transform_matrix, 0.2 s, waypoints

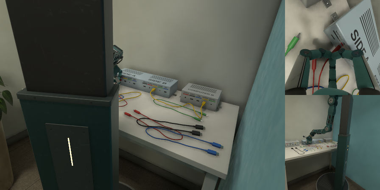R 507 2 36, 51 -25 -82, -7 -97 25, 0, tips 0 -9 137, 5 3 134, -9 5 137. Base. Camera -549 -211 454, 90 5 -43, 8 -100 5
matrix: 0.856 -0.067 0.513 0.507 0.071 -0.967 -0.246 0.002 0.513 0.247 -0.822 0.036; gripper: 0.000; thumb: 0.000 -0.009 0.137; index: 0.005 0.003 0.134; middle: -0.009 0.005 0.137
base: 0.000 0.000 0.000

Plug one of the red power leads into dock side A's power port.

matrix: 0.857 -0.067 0.511 0.506 0.071 -0.967 -0.245 0.003 0.510 0.246 -0.824 0.035; thumb: 0.000 0.002 0.128; index: -0.005 -0.004 0.125; middle: 0.006 -0.004 0.124
base: 0.000 0.000 0.001
